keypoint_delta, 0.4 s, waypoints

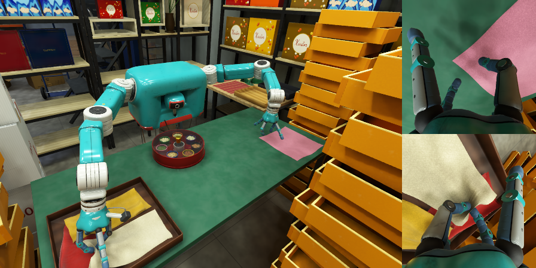R -273 594 344, -3 94 -35, -76 -24 -61, 0, tips 0 -4 120, 84 0 118, 0 9 120, -83 0 119. L 393 602 1029, -1 100 1, 81 0 58, 50, tips 0 32 123, 90 0 114, 0 -31 123, -96 0 108. Base. Camera 648, 2 52 85, 100 -4 0

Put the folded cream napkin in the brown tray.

R487504492499500498499499498t500519484i500500500m500471476r498500499 L499500500504500502497500497t500500500i504500496m500500501r500500501 B500500500
